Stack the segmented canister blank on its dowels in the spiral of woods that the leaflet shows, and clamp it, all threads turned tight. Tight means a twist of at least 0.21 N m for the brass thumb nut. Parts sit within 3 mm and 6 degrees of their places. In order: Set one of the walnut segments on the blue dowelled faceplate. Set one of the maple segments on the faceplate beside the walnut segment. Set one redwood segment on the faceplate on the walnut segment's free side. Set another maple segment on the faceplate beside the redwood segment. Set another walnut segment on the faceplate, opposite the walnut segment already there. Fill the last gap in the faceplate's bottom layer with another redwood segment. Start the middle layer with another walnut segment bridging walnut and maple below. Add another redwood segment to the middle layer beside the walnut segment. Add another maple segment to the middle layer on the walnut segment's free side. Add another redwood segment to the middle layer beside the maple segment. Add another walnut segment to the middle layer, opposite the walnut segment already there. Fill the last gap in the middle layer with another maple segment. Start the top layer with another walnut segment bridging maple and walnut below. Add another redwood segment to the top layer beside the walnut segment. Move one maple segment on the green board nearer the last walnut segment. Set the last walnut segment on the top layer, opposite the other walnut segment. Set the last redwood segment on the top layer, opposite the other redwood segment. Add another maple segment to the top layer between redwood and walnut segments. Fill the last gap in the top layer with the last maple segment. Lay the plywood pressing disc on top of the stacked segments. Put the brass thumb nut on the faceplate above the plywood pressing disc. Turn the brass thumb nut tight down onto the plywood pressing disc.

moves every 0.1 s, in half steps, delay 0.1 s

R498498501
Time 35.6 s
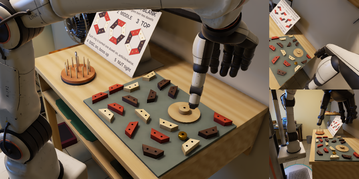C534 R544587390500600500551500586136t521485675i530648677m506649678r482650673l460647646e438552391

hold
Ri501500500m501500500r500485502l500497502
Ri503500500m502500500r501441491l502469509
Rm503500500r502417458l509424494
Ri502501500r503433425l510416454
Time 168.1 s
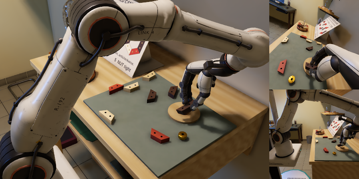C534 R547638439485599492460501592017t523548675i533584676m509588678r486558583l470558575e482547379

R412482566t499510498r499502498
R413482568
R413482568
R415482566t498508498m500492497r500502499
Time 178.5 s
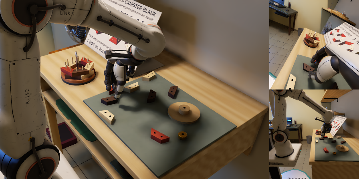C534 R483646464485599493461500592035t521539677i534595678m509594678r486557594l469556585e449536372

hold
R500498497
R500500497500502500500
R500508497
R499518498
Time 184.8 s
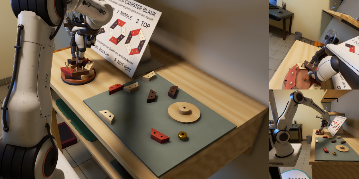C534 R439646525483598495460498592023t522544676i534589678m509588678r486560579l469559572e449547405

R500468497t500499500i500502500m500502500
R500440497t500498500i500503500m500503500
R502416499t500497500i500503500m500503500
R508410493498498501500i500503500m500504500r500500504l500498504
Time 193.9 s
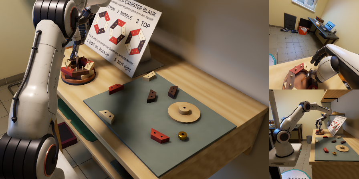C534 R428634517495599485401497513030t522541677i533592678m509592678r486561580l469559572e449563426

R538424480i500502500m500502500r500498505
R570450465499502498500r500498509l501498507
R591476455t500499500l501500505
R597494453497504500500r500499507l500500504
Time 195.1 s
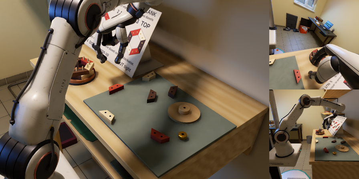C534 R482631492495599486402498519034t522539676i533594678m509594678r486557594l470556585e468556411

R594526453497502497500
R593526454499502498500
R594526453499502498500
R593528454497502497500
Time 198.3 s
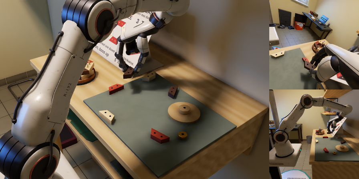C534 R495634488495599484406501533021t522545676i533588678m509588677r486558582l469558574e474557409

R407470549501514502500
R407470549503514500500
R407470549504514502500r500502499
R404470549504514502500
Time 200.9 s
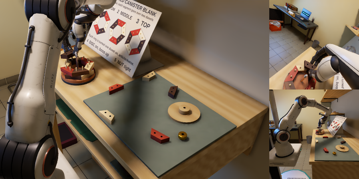C534 R433636522487598488420497561021t522546676i533588678m509588677r486561580l469559572e451554415

R500508497
R500508497
R499506498
R499508498
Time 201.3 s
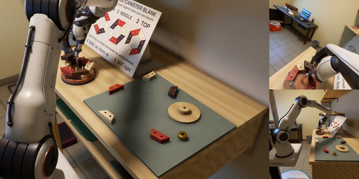C534 R433638522486598488420496560021t522546676i533588678m509588677r486561580l469559572e451554416

R499508498
R499506498
R499506498
R499508498
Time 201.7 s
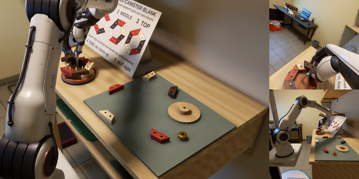C534 R433640523486598488420496561021t522545676i533588678m509588677r486561580l469559572e451555416

R500506497
R500502497
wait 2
Rt501506499i500497499m500497499
R499496498t500499500i500499500m500499500
Ri500501500m500501500
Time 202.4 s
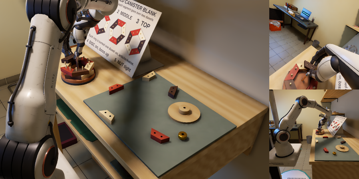C534 R433641523486598488420496561022t522545676i533588678m509588677r486561580l469559572e451555416

R500492497t500499500i500502500m500502500
R500466497t500499500i500503500m500503500
R502438496500502500500t500498500i500503500m500503500
R511420485500506500500t500497500i500503500m500504500r500499502l500499502
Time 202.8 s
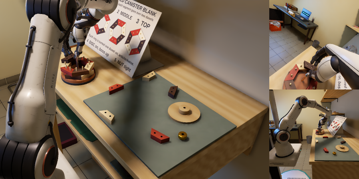C534 R433639523486598488420496560026t522543676i533590678m509590678r486561580l469559572e451554416

R525420471500512500500t500497500i500503500r500500505
R545442445500520500500r500497508l501497507
R562472425499528498500m500501500r500499505l501499504
R568492417499532498500t500499500r500496506l502497505
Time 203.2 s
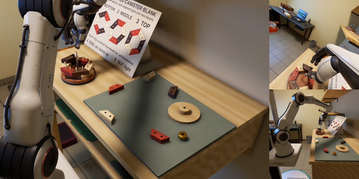C534 R440623514485598490428496570033t521540676i533594678m509594678r486559587l469557577e451545400

R568500414499534498500r500498505l501498504
R568506414499534498500
R568512414499534498500r500500503l500500502
R570514416497532497500l500501502
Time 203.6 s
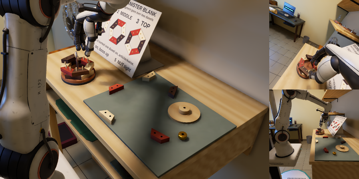C534 R453623499483598494446496584034t521539676i533594678m509594678r486557592l470554582e449538385

R568516417496532498500
R568516417496532498500l500501502
R568516417497532497500
R570516416497532497500
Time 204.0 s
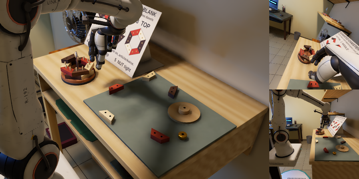C534 R468627481482598497469497595034t521539676i533594678m509594678r486557594l469555584e444535368

R570516416497532497500
R568516417497532497500l501500500
R568516417496532498500
R568518420496532498500
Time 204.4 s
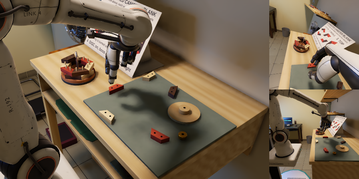C534 R482630463482598502494497600034t521539676i533594678m509594678r486557594l470556585e436535357

R570518418496532498500
R568516417496532498500
R570516418495532497500
R568518420495532497500
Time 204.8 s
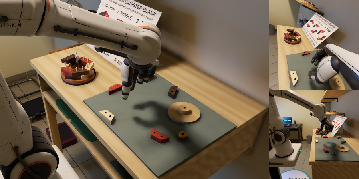C534 R497634446482598506519497598034t521539676i533594678m509594678r486557594l470556585e428536353

R570518418496532498500
R570518418496532498500
R570518418496532498500
R563520424496530498500
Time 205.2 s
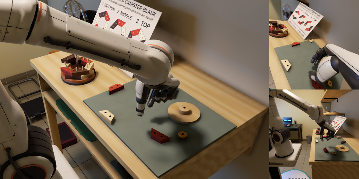C534 R512638428485598509542498591034t521539676i533594678m509594678r486557594l470556585e424537355

R554522434496526498500
R539530453496520498500
R525534473496512498500
R511524488
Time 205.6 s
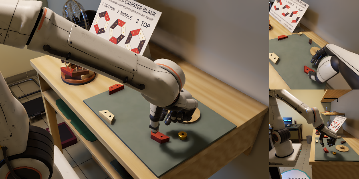C534 R523643415486598512560499580034t521539676i533594678m509594678r486557594l470556585e426536358

R505508496
hold
hold
hold
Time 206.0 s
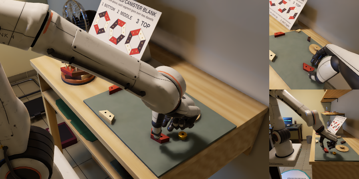C534 R525646413487599510561500579034t521539676i533594678m509594678r486557594l470556585e427536359

hold
R501500502
R503500503
R501500502
hold
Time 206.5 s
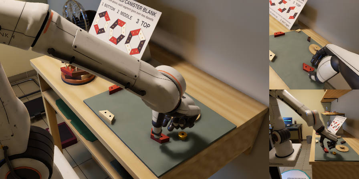C534 R525646413487599510561500579034t521539676i533594678m509594678r486557594l470556585e428536359

hold
R499508498
R499518496
R499526496
R499528498t500502500i500497500m500497500
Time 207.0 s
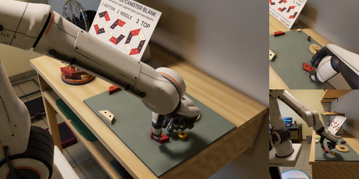C534 R525649413487599510561500579034t521539676i533594678m509594678r486557594l470556585e430536359

R499524498t500504500i500495500m500495500
R499516498i500495500
Rt500503500i500495500m500495500
R500502500t500503500
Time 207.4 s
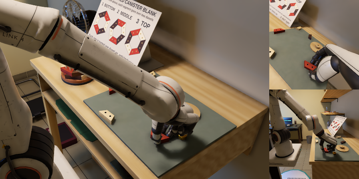C534 R525653413487599510561500579026t521542676i533590678m509590678r486557594l470556585e432535360

Rt500499500i500499500m499500500
Rt500504499i500498499m500499499r500501499l500500499
R500494500t501510497i499495498m500496498r500500496l500500496
R497470503t501514496i499494498m500494497r500500496l501500496
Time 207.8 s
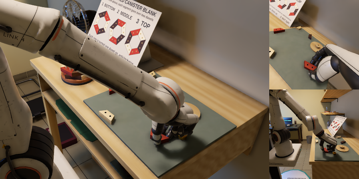C534 R525653413487599510561500579023t521543676i533587678m509588678r486557593l470556584e432535360

R494444508500498500500r500500496l501501496
R478434532500494500500i499493498m500494498r500500496l501501496
R459442559500492500500r500500496
R445460577498490501500r500501496l500501497
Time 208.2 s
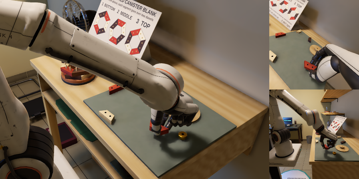C534 R521642418487599510559500581021t521545676i533587678m509587677r486557587l470557578e423537356

R439474585500488500500r500501496l500501497
R439480588501488502500
R434480589501488502500m499494498r499501497l500501497
R436480588503488500500
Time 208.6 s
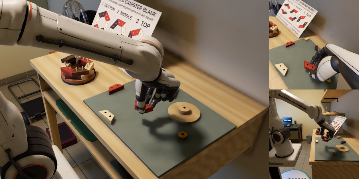C534 R510637434487599507553501585021t521545676i533587678m509587677r487557583l470558575e422537351

R437480589504488502500
R437482586504488502500r500502499l500501499
R437480586504488502500
R436480588503488500500
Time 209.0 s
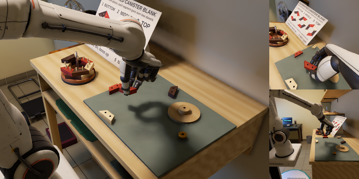C534 R494632456486599506544501590021t521545676i533587678m509587677r486559580l469559573e428537348

R436480590501488502500r499502499
R437482589503488503500
R437480589504488502500
R436480588504488502500
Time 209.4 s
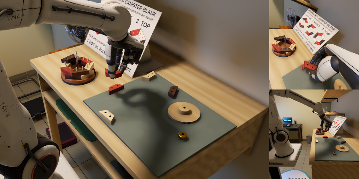C534 R482629473485599504537501593021t521545676i533587678m509587677r486561580l469560573e434536352

R436480588504488502500
R437482589503488503500
R437484589503488503500
R437488589503488500500
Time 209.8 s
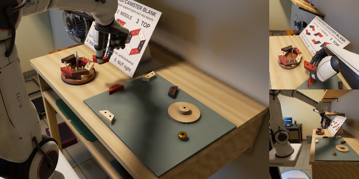C534 R467624495485599503527501596021t521545676i533587678m509587677r485561580l469560572e442535366

R436492588503488500500
R434494589504488502500
R439504585503488503500
R448524571503490503500
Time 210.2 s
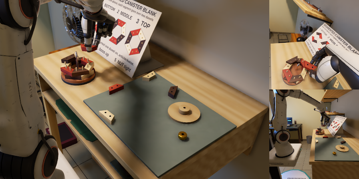C534 R453622514485599502518501598021t521545676i533587678m509587677r485561580l469560572e444537382

R462548554504494502500
R481554527
R494548508
R500528497503500500500
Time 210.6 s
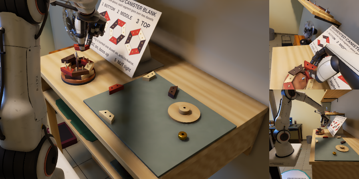C534 R446632524484599501514501599021t521545676i533587678m509587677r485561580l469560572e444540391

R502512496
hold
hold
hold
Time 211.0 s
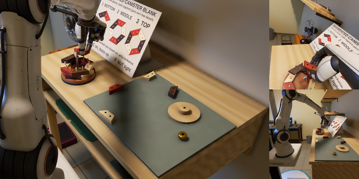C534 R446635524484599502514500599021t521545676i533587678m509587677r485561580l469560572e444540391

hold
hold
R499496496
hold
R500498497
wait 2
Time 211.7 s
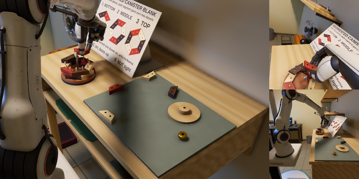C534 R446634524484599502514500599021t521545676i533587678m509587677r485561580l469560572e444540391

R500498497
R499502496501500502500
R499504496
R499506496504502502500
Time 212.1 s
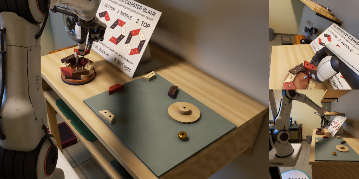C534 R446635523484599503514500599021t521545676i533587678m509587677r485561580l469560572e444540391

R499506496
R499506496
R500506497
R500508497
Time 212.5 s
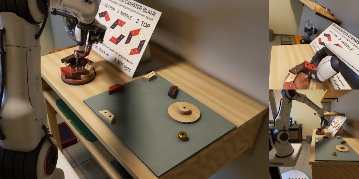C534 R446637523483598504515498599021t521545676i533587678m509587677r485561580l469560572e444540390

R502510499
R502508499
R502508499
R502508499
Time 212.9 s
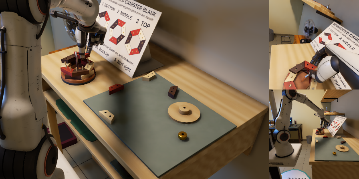C534 R446639523483598504515498599021t521544676i533587678m509587677r485561580l469560572e444540391

R502508499
R500508497
R500506497
hold
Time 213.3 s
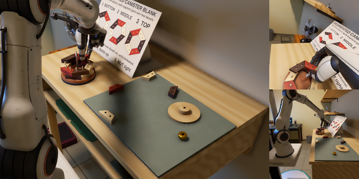C534 R446641523483598504515498599021t521544676i533587678m509587677r485561580l469560572e444540392

hold
Rt501510498i500496499m500496498
R502498499t500503499i500498499m500499499
R502496499t500499500i500501500m500501500
R500490497t500499500m500501500
R500466497t500499500i500502500m500502500
R502438499500502500500t500498500i500503500m500502500
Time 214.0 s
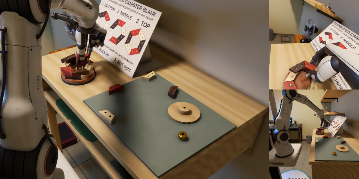C534 R446640523483598504515498599025t522542676i534588678m509589677r485561580l469560572e444540392

R513422497500508500500t500497500m500503500
R526424490500518500500i500504500m500504500r500499502l500499502
R542446487500528500500r500499505l501497507
R552470484499534498500t500498500i500504500m500504500r500498505l500498504
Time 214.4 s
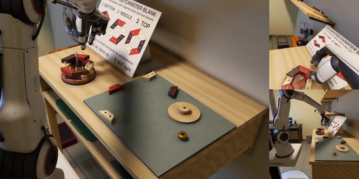C534 R450625522483598507525498597032t521540676i534592678m509593677r486560581l469559574e443539386

R557492483499536498500t500492501i500508501m500508501r500498509l501498507
R558496484499538498500t500488501i500512501m500512501l501499506
R558502484499538498500i500509500r500499507l501499505
R558502484499538498500m500505500r500500503
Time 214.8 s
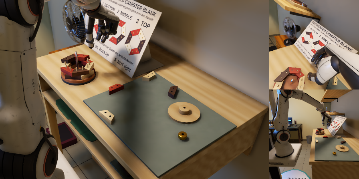C534 R464623519486598511553499585055t521529677i534604678m509605678r486558592l469556583e443537382

R557506483499538498500r500499502l501500501
R557508483499538498500l501500501
R557514483499538498500
R557516483499538498500
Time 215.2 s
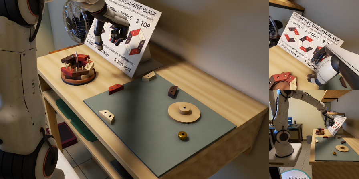C534 R476624516489598514575499566057t521527677i534605678m509606678r486557594l470556584e444538383

R557520483499538498500
R558524484499538498500
R556526486499536498500
R557524483499538498500
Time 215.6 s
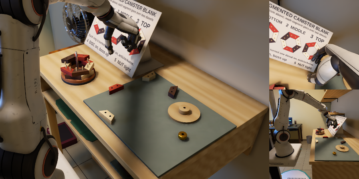C534 R489629513493598517590500543057t521527677i534605678m509606678r486557594l470556584e445539386

R557524483499538498500
R557524483497538500500
R555526484497538500500
R555526484499538498500
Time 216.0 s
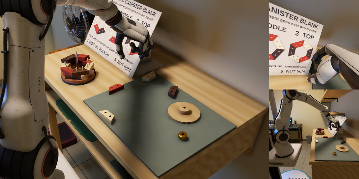C534 R500633510496598517598500519057t521527677i534605678m509606678r486557594l470556584e447540391

R555526484499536498500
R555524484499536498500
R553526485499536498500
R546530486499532498500
